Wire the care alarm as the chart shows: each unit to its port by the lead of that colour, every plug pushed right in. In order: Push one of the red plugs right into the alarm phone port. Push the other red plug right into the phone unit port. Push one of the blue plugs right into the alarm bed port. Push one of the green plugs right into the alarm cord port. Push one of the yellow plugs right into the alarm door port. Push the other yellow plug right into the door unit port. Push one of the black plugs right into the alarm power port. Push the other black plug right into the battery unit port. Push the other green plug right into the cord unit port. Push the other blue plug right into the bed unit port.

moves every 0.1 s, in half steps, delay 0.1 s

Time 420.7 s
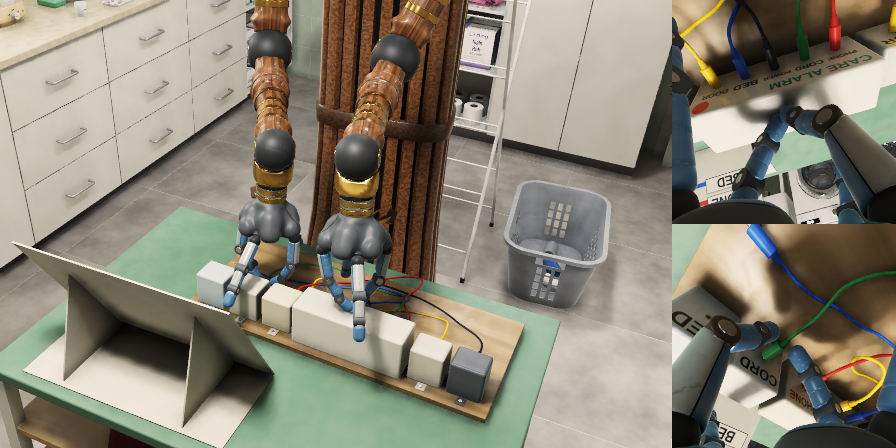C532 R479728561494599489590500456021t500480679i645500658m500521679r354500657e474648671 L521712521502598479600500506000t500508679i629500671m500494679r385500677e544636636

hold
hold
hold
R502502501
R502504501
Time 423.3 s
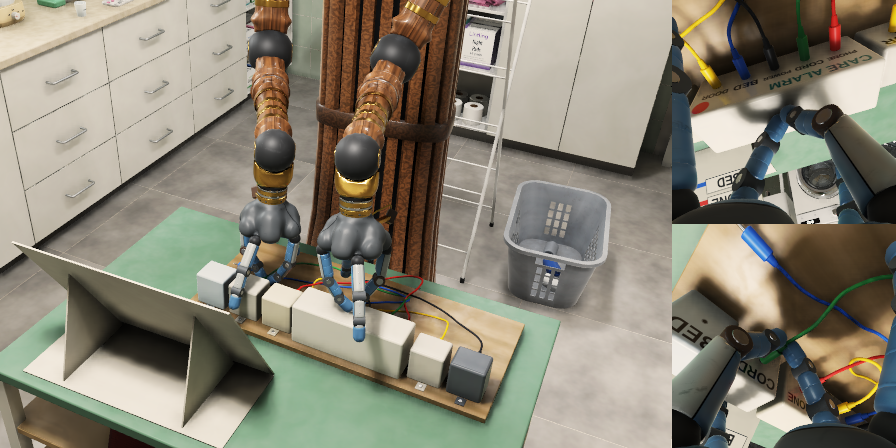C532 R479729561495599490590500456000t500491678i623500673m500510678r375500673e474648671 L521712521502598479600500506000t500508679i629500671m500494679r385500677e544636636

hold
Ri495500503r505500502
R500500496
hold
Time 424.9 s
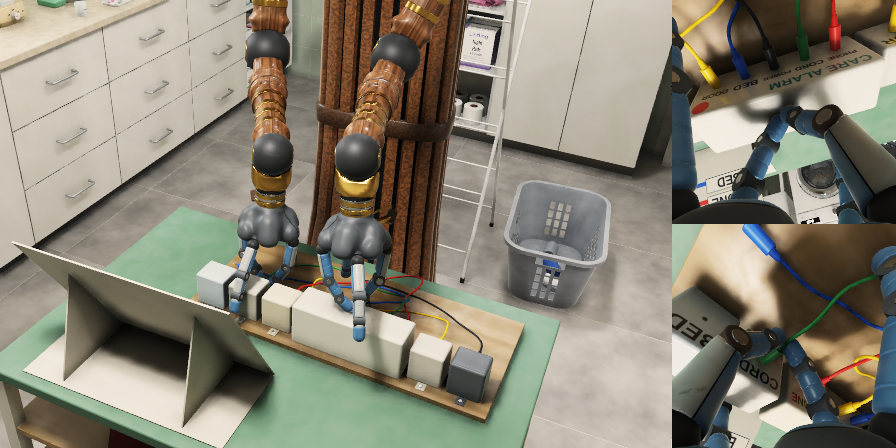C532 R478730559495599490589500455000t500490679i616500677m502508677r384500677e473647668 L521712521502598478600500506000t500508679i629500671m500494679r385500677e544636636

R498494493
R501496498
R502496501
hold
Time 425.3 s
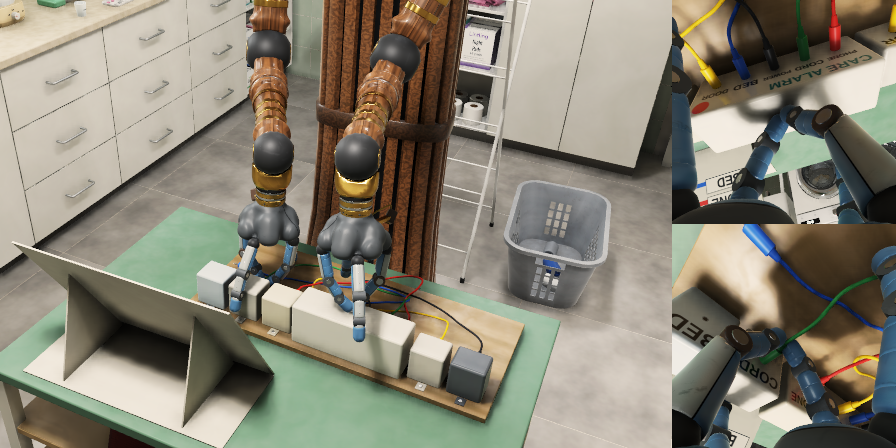C532 R479730560495599489589500455000t500490679i616500677m502508678r384500677e473648670 L521712521502598479600500506000t500508679i629500671m500494679r385500677e544636636

hold
Rm499472479 L501504503
Rt500514490i508500496m499480486r492500497 L496484505
Rt500501497i517500491m499498496r480500489 L475468516t500492496
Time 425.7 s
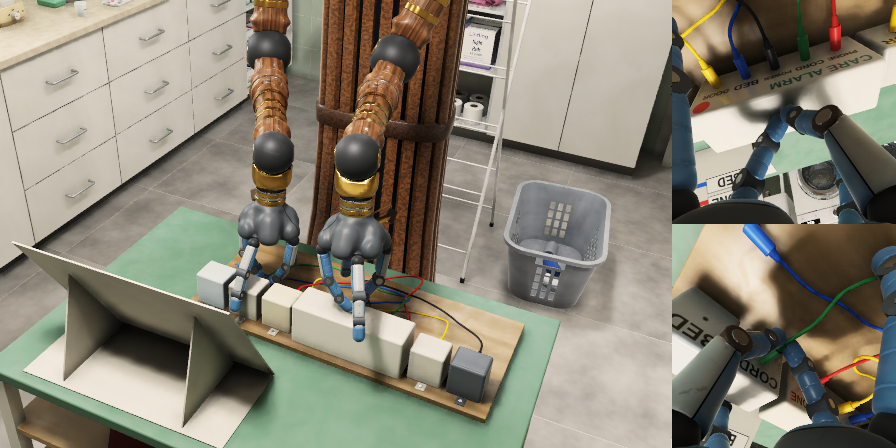C532 R479730560495599489589500455000t500490679i616500677m501508677r384500676e474648670 L521712521501598479600500506000t500508679i629500671m500493679r385500677e544637636

R502492501t500491500i522500487m498511501r473500483 L450462530m500510494
R499472502t500491501i519500487m498513502r479500485 L434480539e474488518
R499448502t500491501i514500489m499513503r488500490 L432506539e473486515
R500428504502504501500t500496501i509500492m500506502 L452528527
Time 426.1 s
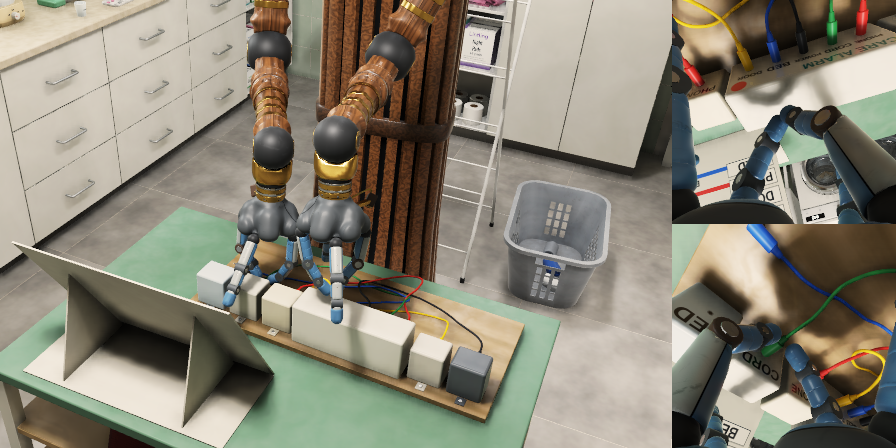C532 R478725559495599489589499455017t500481679i639500663m500518678r357500660e474648671 L509707527501598479600500506000t500507679i629500671m500493679r385500677e542636641

R500420506502512501500t500499500m500501500r496500496 L477542515
R498438512503526499500t500501500m500499500 L496538505500500500500t500495497m500506496
R492464521505540498500r495500496 L504524501t500496498i503500498m500505497r493500497
R489484524506548496500r495500496 L506524502t500494497i505500497m500509495r491500496
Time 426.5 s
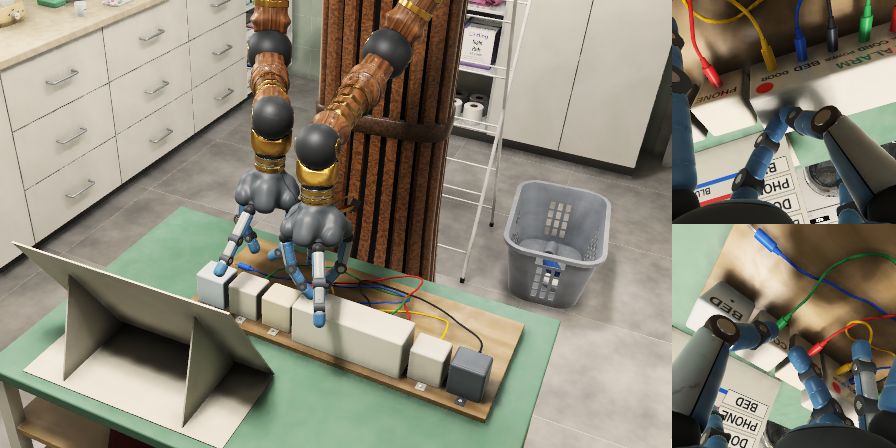C532 R478711562494599490582499443022t500479679i646500657m500521679r357500661e474648672 L504712529502598479600500506000t500507679i629500671m500493679r385500677e540635642

R486494520506550496500 Lt500493497i502500498m500510495r495500498
R486498520505548498500r499500499 Li499500500r502500501
R486500520503548497500 Lr505500502
R488502521504548495500 Li502500499r505500502
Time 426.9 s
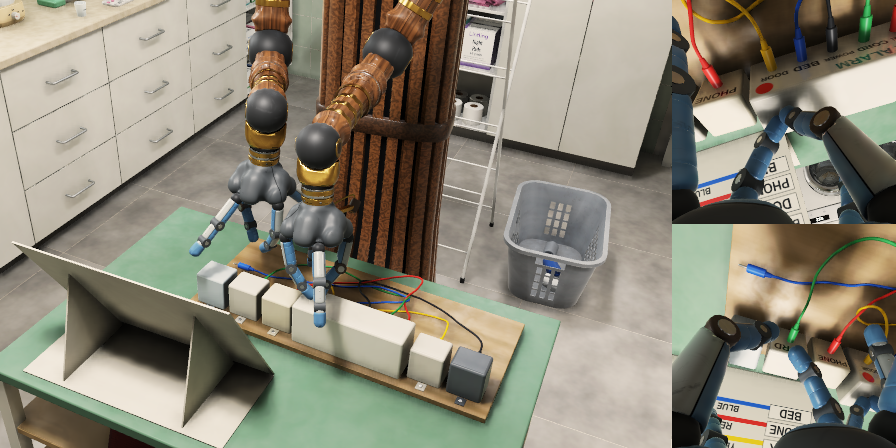C532 R475709567495600496555499417021t500479679i646500657m500520679r355500658e475648673 L504712529502598478600500506000t500506679i626500673m500492679r380500675e540635641

R486502520504548495500
R486502520502546494500
R486502520502546494500
R487504523501548496500
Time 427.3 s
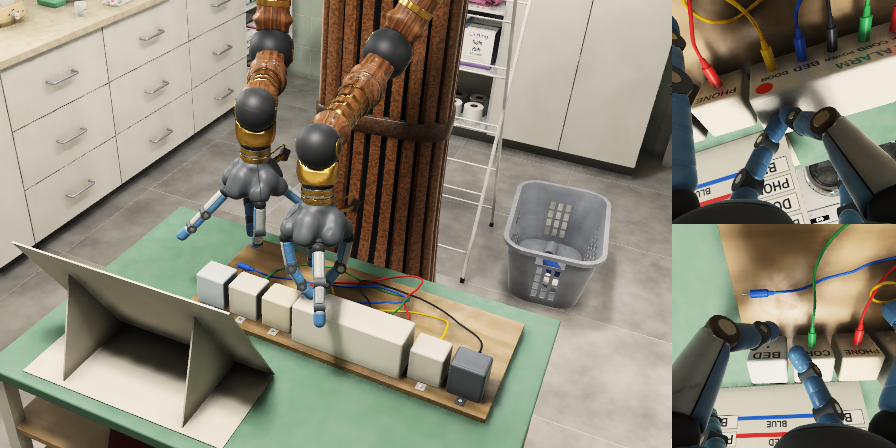C532 R471710571498600499521499402021t500479679i646500657m500520679r355500659e475649675 L504712529502598479600500506000t500506679i629500671m500492679r383500676e540635641

R487506523501548496500
R487508523500548496500
R486512520500548496500
R485522522500548496500
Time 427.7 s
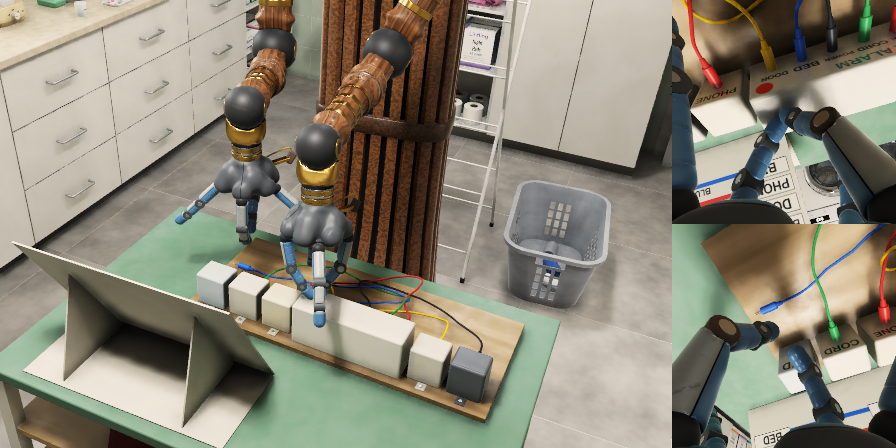C532 R468712576501600499484499401021t500479679i646500657m500520679r355500659e476649679 L504712529502598479600500506000t500506679i629500671m500492679r383500676e540635641

R486534520500544496500
R492548516500532496500
R495556509499520497500
R499548504498510499500
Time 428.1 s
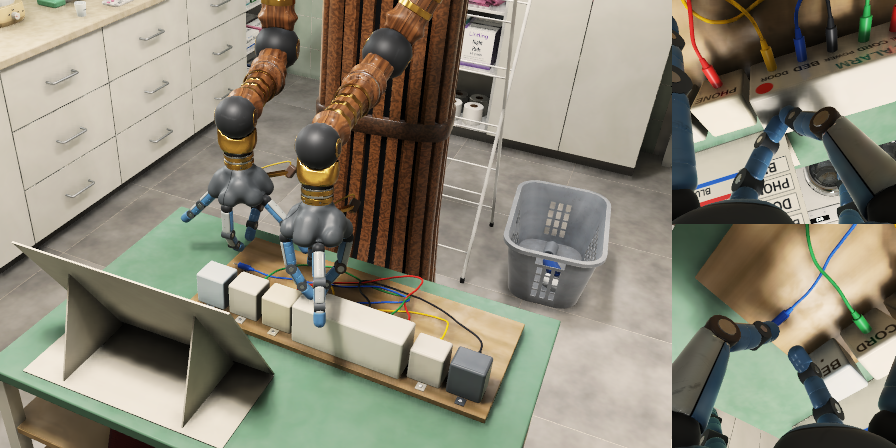C532 R466720580504600499456501410021t500479679i646500657m500520679r355500659e478650684 L504712529502598478600500506000t500506679i629500671m500492679r383500676e540635641

R501534503
R502516501
R502504501
hold
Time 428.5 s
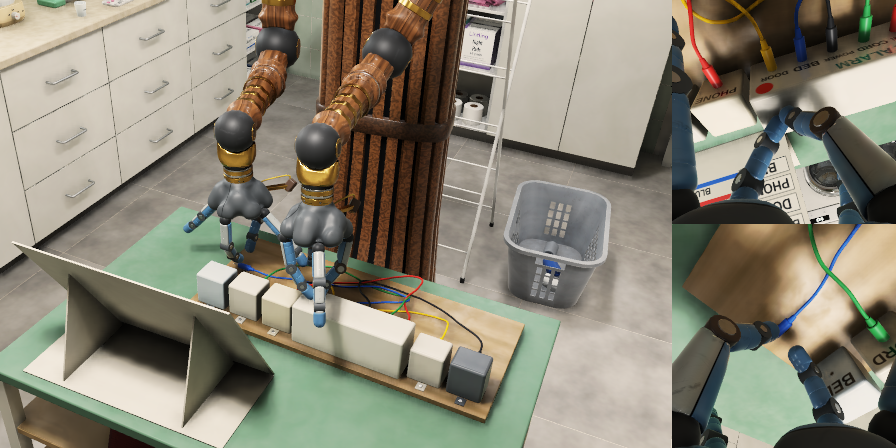C532 R465727580504600498454500411021t500479679i646500657m500520679r355500659e478650684 L504712529502598479600500506000t500506679i629500671m500492679r383500676e540635641

hold
R502510501t500503500m500497500r499500499
R502520501t500505500m500495500
R501526498t500505500m500495500
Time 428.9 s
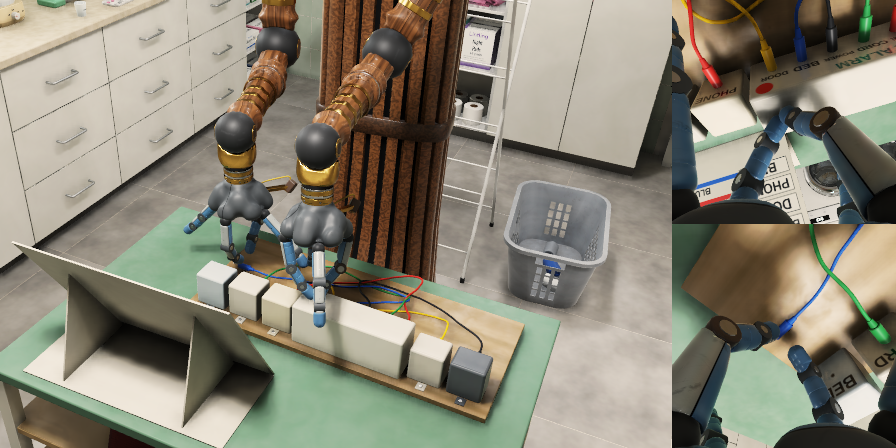C532 R466728581504600498454500411019t500481679i646500657m500519679r355500659e478650685 L504712529502598479600500506000t500506679i629500671m500492679r383500676e540635641

R501530498t500506500m500494500
R502526501t500503499i499500501m500496498r499500499
R502520501t500506497i496500503m500491495r502500502
R500514500t500501500i501500500m500499500r497500497
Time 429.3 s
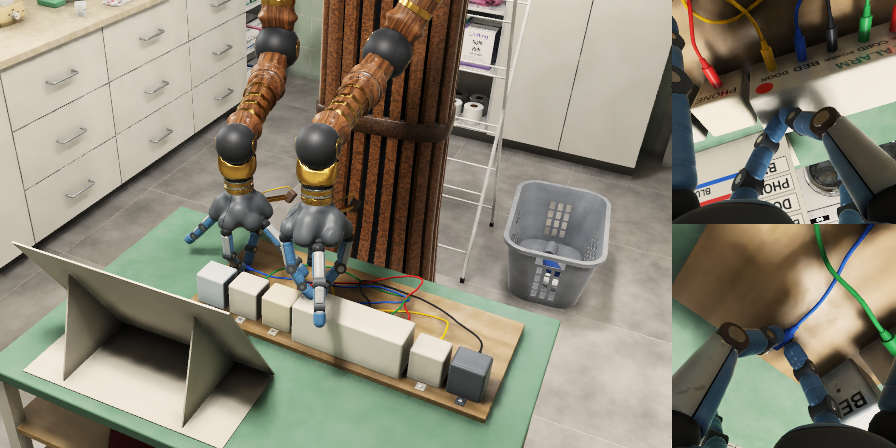C532 R466734580504600498454500411006t500487679i645500658m500513678r356500660e478650684 L504712529502598479600500506000t500506679i629500671m500492679r383500676e540635641

R500510500t500499501i501500499r497500497
R497510503500498500500t500502499i499500501m500498499r498500498
R490508505t500505497i494500506m500494496r503500502
R479506511i495500504r505500504
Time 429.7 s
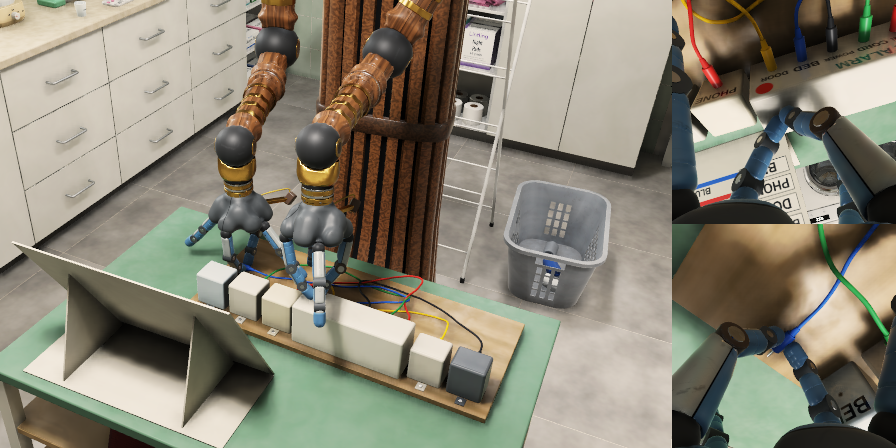C532 R465735581504600498455500411006t500487678i641500662m501513678r358500661e478649684 L504712529501598478600500506000t500506679i629500671m500492679r383500676e540635641

R470506517t500503498i496500503r505500504
R463504520i494500504m498493497r502500501
R457504522i493500505
R462502522502498501500i493500505r499500499
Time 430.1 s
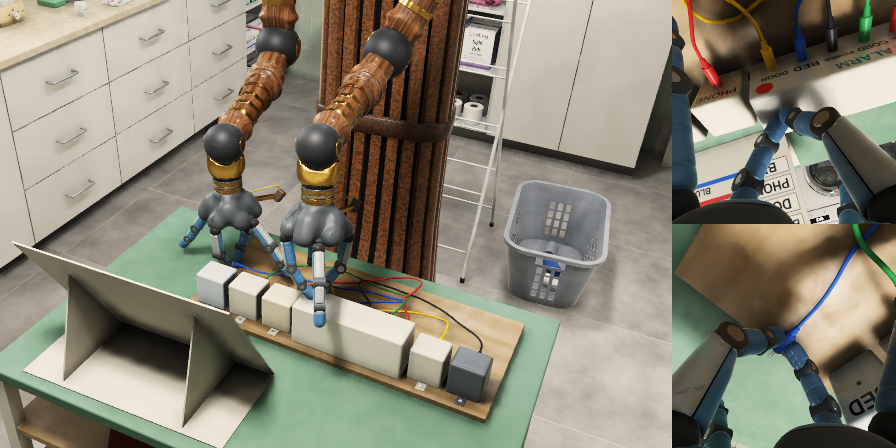C532 R459735584505600497455500411006t500487678i635500666m501513678r368500669e478650685 L504712529502598479600500506000t500506679i629500671m500492679r383500676e540635641

R468502518t500504498i493500504m499494497
R476504512
R486502508
R494500504t500505498i495500503m500493496r496500497
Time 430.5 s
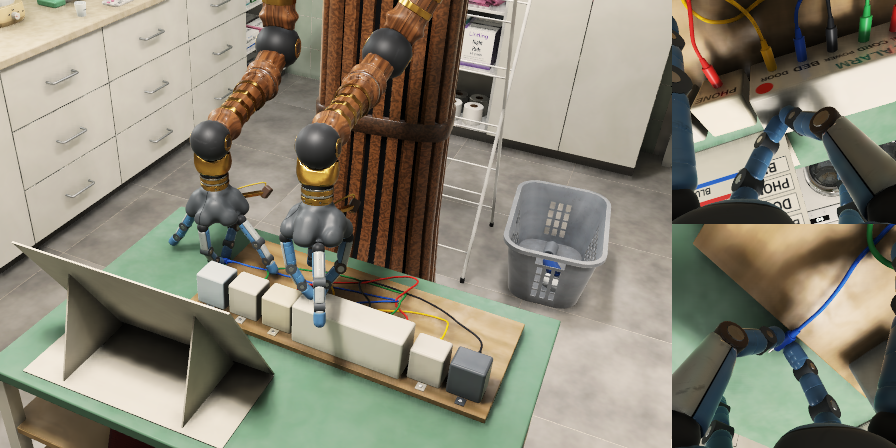C532 R452736587505600498455500410004t500488678i629500670m500512678r370500670e478650687 L504712529502598479600500506000t500506679i629500671m500492679r383500676e540635641

Rt500502499m500496498r497500498
Rt500499500i496500502m500501500r496500497
Rt500499501i501500500r494500496
Ri503499498
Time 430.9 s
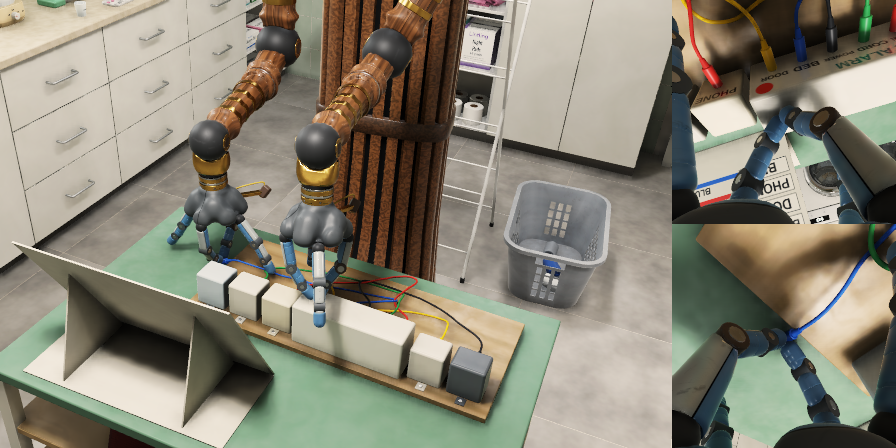C532 R452735587504600498455500411000t500490677i626501672m500509676r370500670e479650687 L504712529502598479600500506000t500506679i629500671m500492679r383500676e540635641

Rt500498501i506500496m500503501r491500493
R500498500t500494501i512500491m500507502r491500493
Rt500491502i515500489m500510503
R503498499t500493501i513500491r494500495
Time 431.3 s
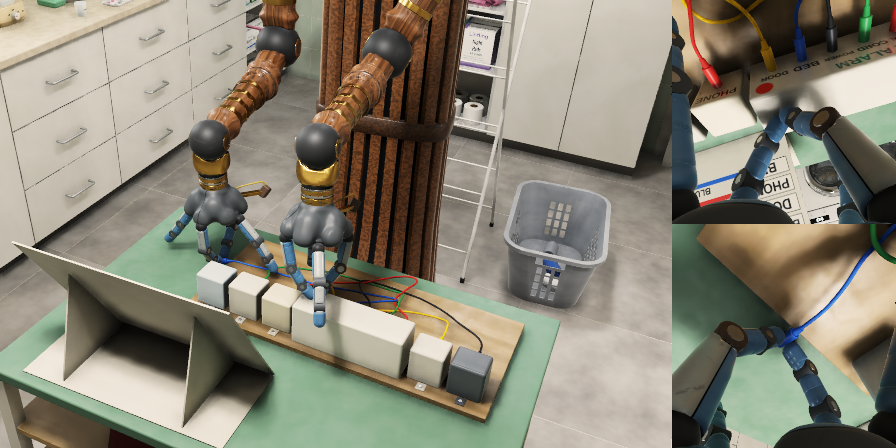C532 R452735587504600498456500410008t500486678i635500666m500513677r362500665e479650687 L504712529502598479600500506000t500506679i629500671m500492679r383500676e540635641

R505502498i510500492r495500496
R505504498i504500497r495500496
R505504498t500499500r495500496
R504504500i499500501
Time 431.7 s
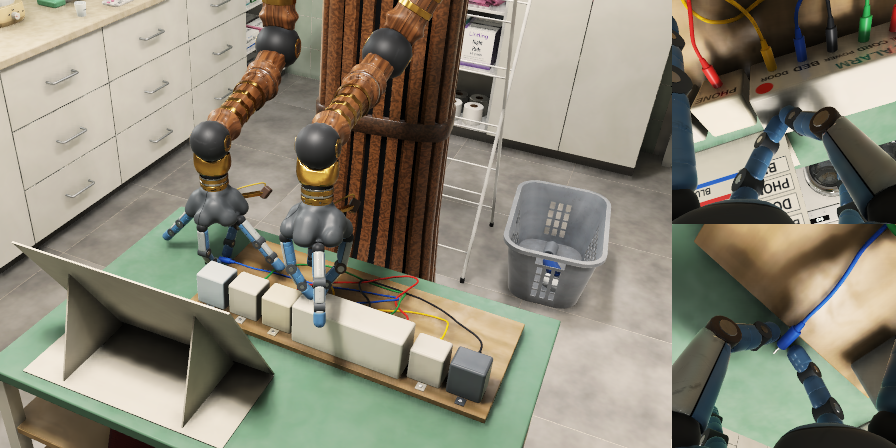C532 R452736587504600498455500410020t500480679i647500656m500520679r356500660e478650687 L504712529502598479600500506000t500506679i629500671m500492679r383500676e540635641

hold
hold
hold
R506500496502488507500
R511500493504476512500
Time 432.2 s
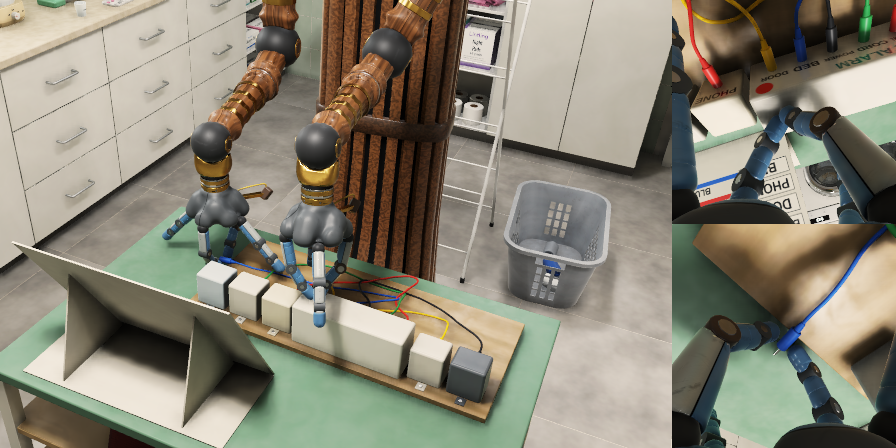C532 R453736587504600498455500410020t500480679i646500657m500520679r354500658e479650687 L504712529502598479600500506000t500506679i629500671m500492679r383500676e540635641

R510500495503482510500
R505500498
hold
Rm502501500
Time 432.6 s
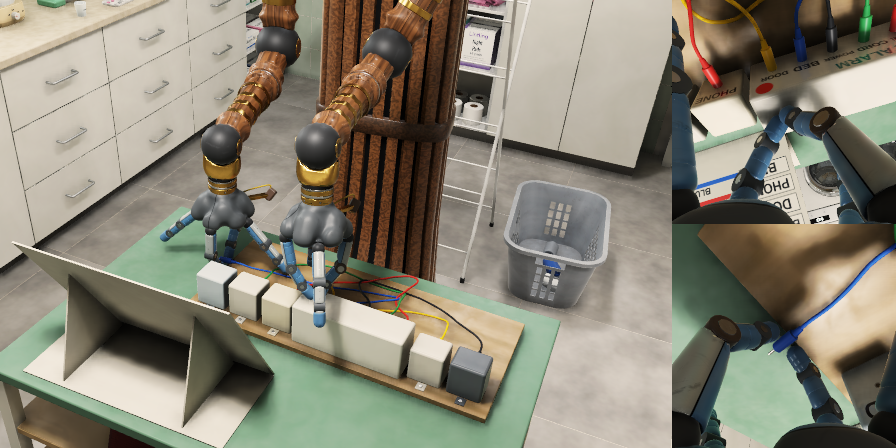C532 R454736586498600500466500406020t500480679i646500657m499520679r354500658e478650686 L504712529502598479600500506000t500506679i629500671m500492679r383500676e540635641

hold
hold
Rm502501500
R504500501m503501500
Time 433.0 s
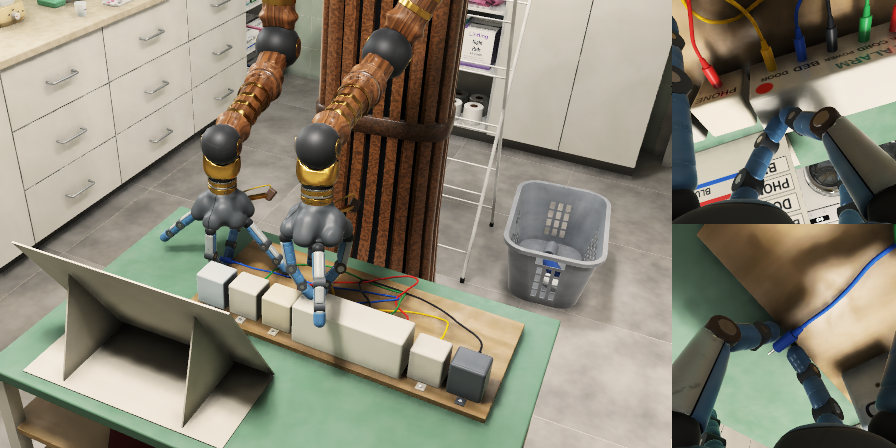C532 R454736586498600500466500406020t500480679i646500657m499520679r354500658e478650686 L504712529502598479600500506000t500506679i629500671m500492679r383500676e540635641

hold
R503502499500498500500
R503502499
Rm504501501
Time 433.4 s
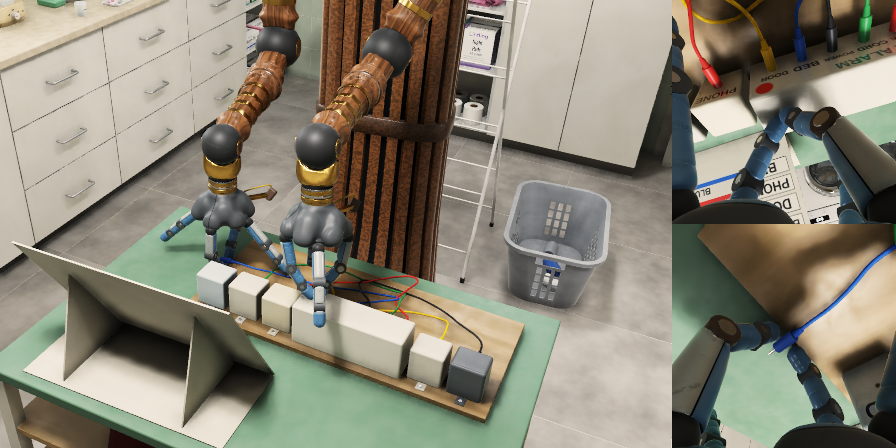C532 R454736586498600500466499406020t500480679i646500657m499520678r354500658e479650686 L504712529502598478600500506000t500506679i629500671m500492679r383500676e540635641

Rt500505500m502497501
Rm501497501
Rt500505500m501496500
Rt500505500m502495500
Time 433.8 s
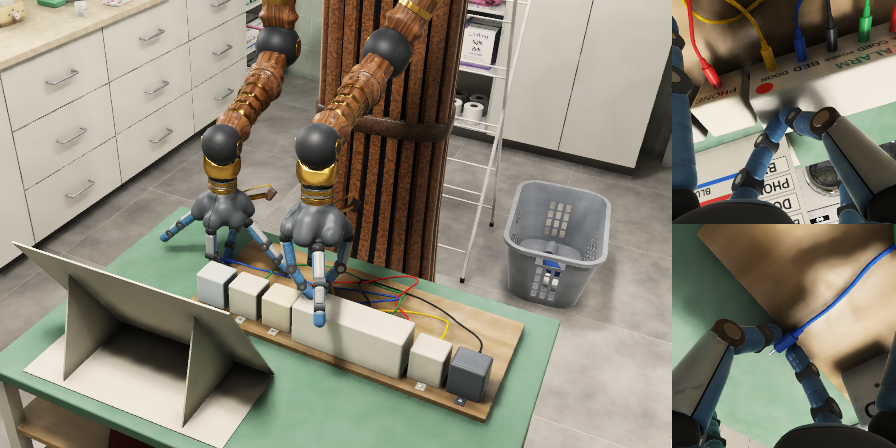C532 R454736586498600500466499406014t500484679i646500657m498518679r354500658e479650686 L504712529502598479600500506000t500506679i629500671m500492679r383500676e540635641

R502500501t500505500m502495500
Rt500501500m502499500
Rt500510493i498500502m502484490r503500502
Rt500521485i494500505m502470478r506500505
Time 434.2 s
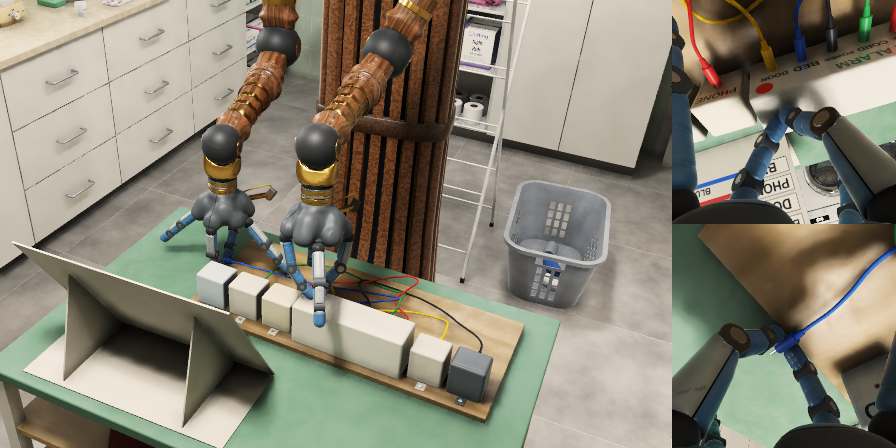C532 R454736586498600500467499406010t500486680i646500657m498516680r354500658e479650686 L504712529502598479600500506000t500506679i629500671m500492679r383500676e540635641

Rt500522485i490500508m502469477r508500506
Rt500515491m502478486r508500506
R500492500t500511493i492500506m502483489r508500506
R500478500i492500506r508500505
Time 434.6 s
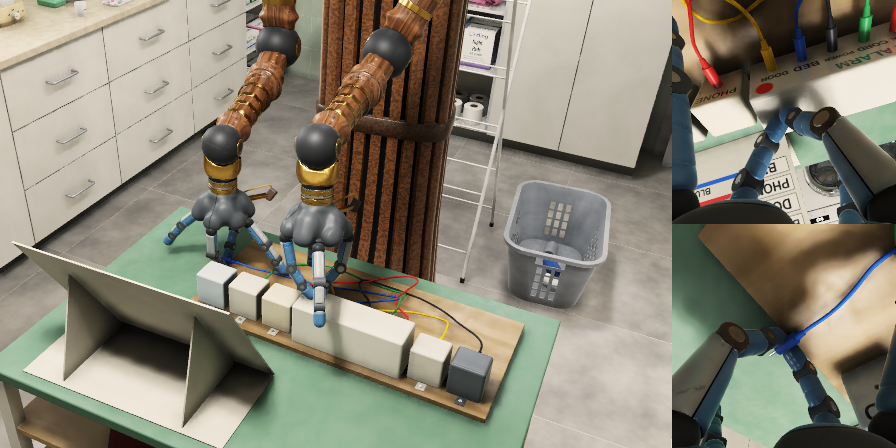C532 R454736586499600500467500406006t500488678i637500665m498514678r363500665e479650686 L504712529502598479600500506000t500506679i629500671m500492679r383500676e540635641

R503458499501498503500t500512493i492500505m502482489r508500505
R503436497502494507500i492500505r508500505
R507432494504482508500t500514492i493500504m502480488r508500505
R509442486504466506500t500517490i492500504m502476485r508500505
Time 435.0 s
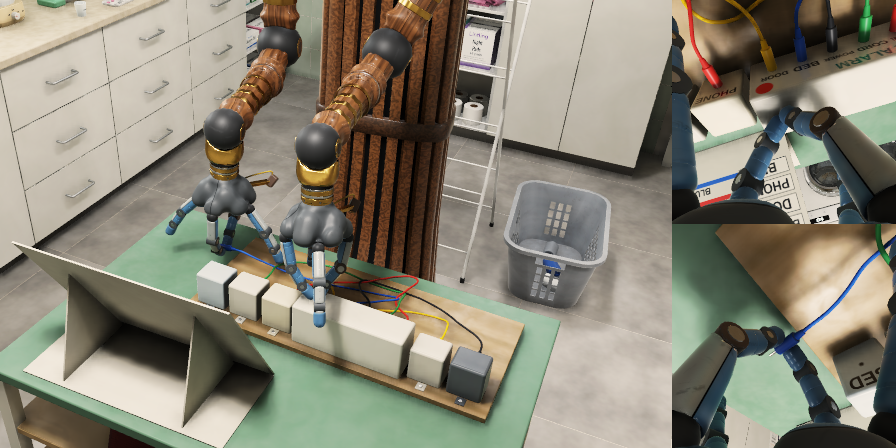C532 R454726586495600500470499405007t500487678i627500671m498514678r373500671e479650687 L504712529502598479600500506000t500506679i629500671m500492679r383500676e540635641

R511456483502456505500t500519487m502473481r509500504
R511468483500454504500t500522486i494500503m502469478r508500504
R511480483500452504500t500524483i494500503m502465474
R511486481501452503500t500526481m502462470
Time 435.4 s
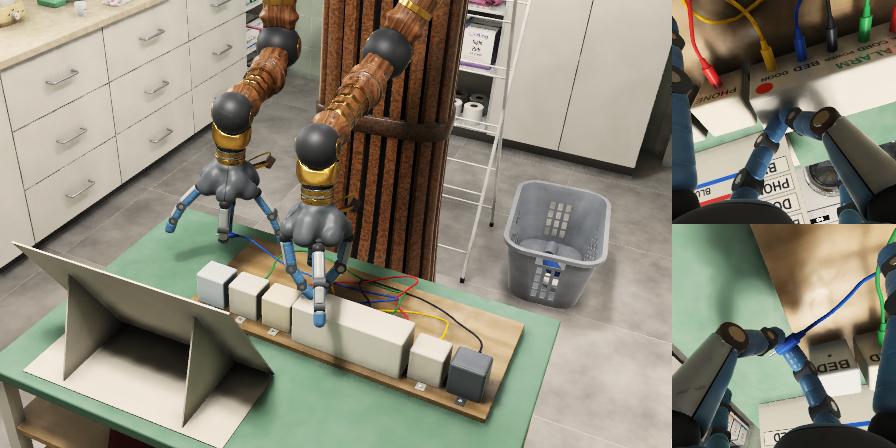C532 R456717582492600499503499400006t500488678i619500675m498514678r383500676e479650686 L504712529502598479600500506000t500506679i629500671m500492679r383500676e540635641

R511490483501454503500
R511490483499454502500t500526482
R511490483499452502500
R511490483499452502500
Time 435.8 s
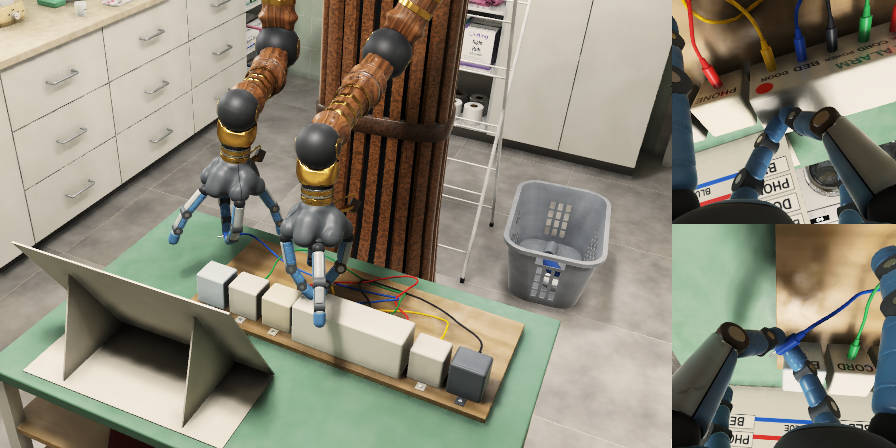C532 R458714578491599496538500408005t500488678i616500677m498514678r384500677e478650684 L504712529502598479600500506000t500506679i629500671m500492679r383500676e540635641

R513492483497454501500
R510492485497454501500
R508494484499454504500
R509500482497454503500
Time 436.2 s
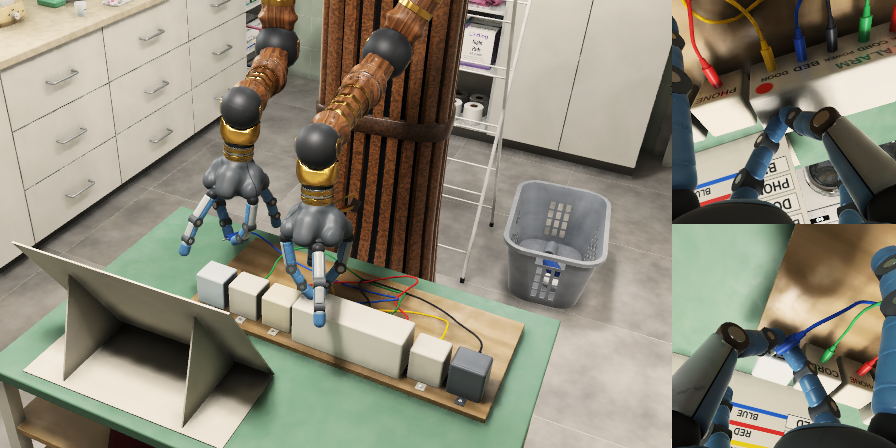C532 R460713575492599492569500427005t500488678i616500677m498514678r384500677e478649683 L504712529502598479600500506000t500506679i629500671m500492679r383500676e540635641

R508518479497456501500
R506542479497460501500
R503556480497472501500
R500560487500488500500
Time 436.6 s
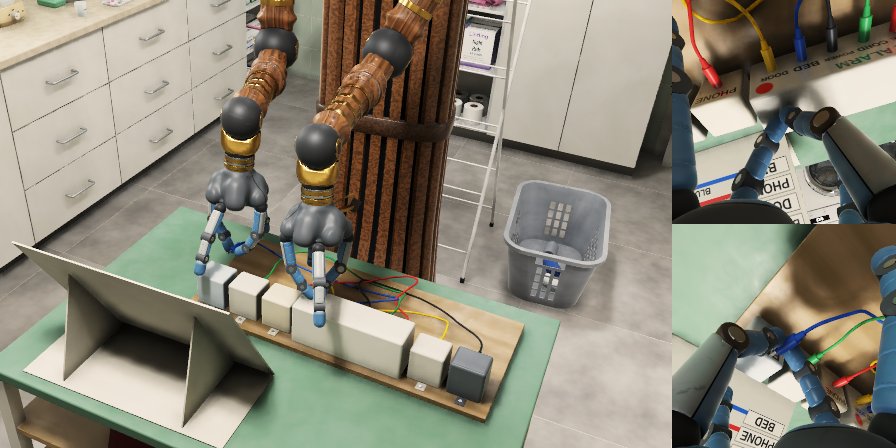C532 R462719570494599488588500453005t500488678i616500677m498514678r384500677e477649682 L504712529502598479600500506000t500506679i629500671m500492679r383500676e540635641

R498550493
R497534497
R501518498
Rt500523484i499500500m502465473r501500500
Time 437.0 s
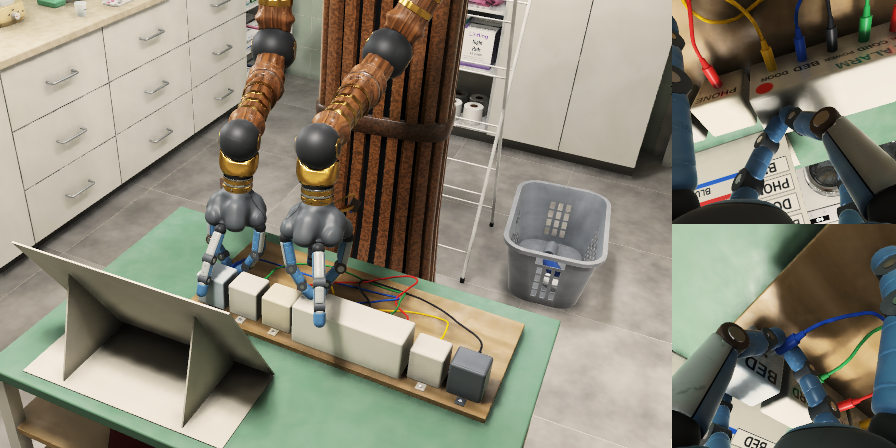C532 R461728568494599488589500455005t500488678i616500677m498514678r384500677e476649679 L504712529502598479600500506000t500506679i629500671m500492679r383500676e540635641

R502500501t500518488i497500501m503472480r503500501
Rt500512493i495500502m503479487r505500502
R500500500t500511494i498500501m503481489r502500501
Ri501500500m502481489r499500500
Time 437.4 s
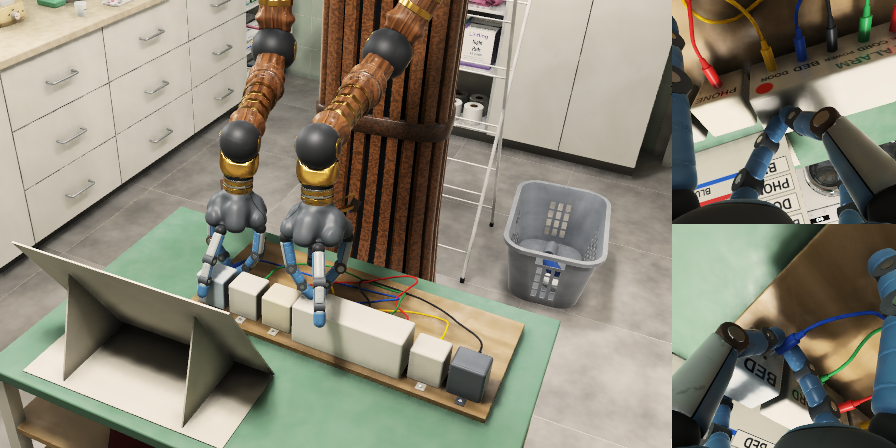C532 R461729568494599488589500455006t500488678i612500678m498514678r388500678e476649680 L504712529502598479600500506000t500506679i629500671m500492679r383500676e540635641

Rt500512493
hold
R501502498500496500500
R499504497499492502500t500513492i501500499m502481488r499500499
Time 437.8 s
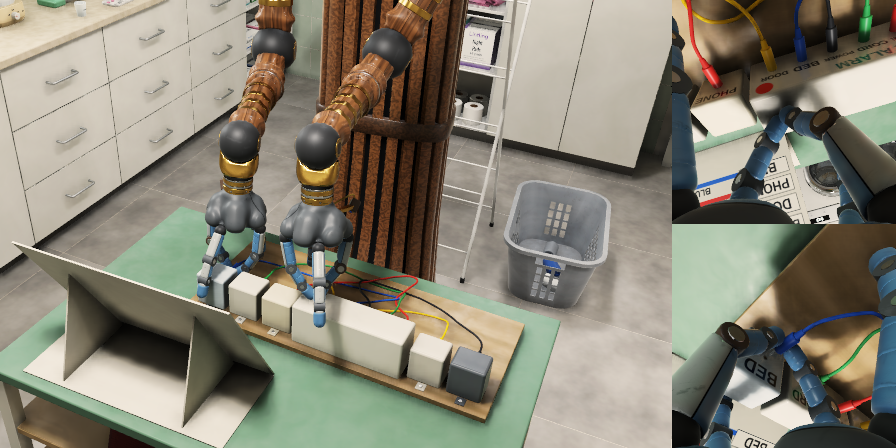C532 R461729568494599488589500455007t500487678i614500678m499514678r386500678e476649680 L504712529502598479600500506000t500506679i629500671m500492679r383500676e540635641

R497504497499492502500
R499500497501496498500
R498498493503500497500
R497498490505500498500
